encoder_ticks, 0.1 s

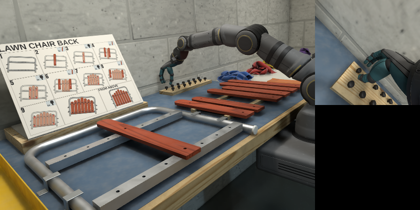R joints -8 48 -16 50 19 41 -10, 712 21 57, 10 0 -99, 99 4 10, 34, tips 13 16 105, 20 63 105, 6 63 105. Torso joints 426. Base. Camera -169 863 289, 73 -63 -27, -67 -73 -10
1961,2598,1869,2614,2260,2510,1931,34,13,16,105,20,63,105,6,63,105,426,0,0,2048

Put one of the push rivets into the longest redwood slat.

1959,2600,1869,2615,2260,2506,1932,32,13,19,105,20,60,105,6,60,105,426,0,0,2048
